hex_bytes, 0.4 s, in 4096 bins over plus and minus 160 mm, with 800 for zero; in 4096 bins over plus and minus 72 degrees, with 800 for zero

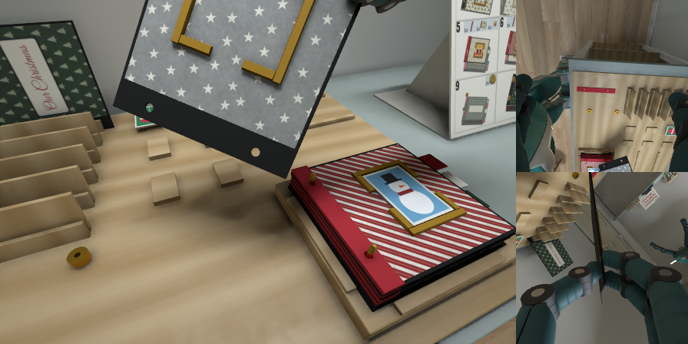R 70 12 212, -94 27 -20, -1 -63 -78, 0, tips 0 -6 145, 12 7 146, -12 7 146. L -386 -110 -44, 0 100 1, -38 -1 93, 126, tips 0 75 145, 12 -74 147, -12 -74 147. Base. Head -22 42. Camera 243, 0 67 74, 100 0 0

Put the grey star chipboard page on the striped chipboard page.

A7A88A65080A6569A4FED800800800800800800800800800800800800800800800000800800800800800800800800800800800800800800
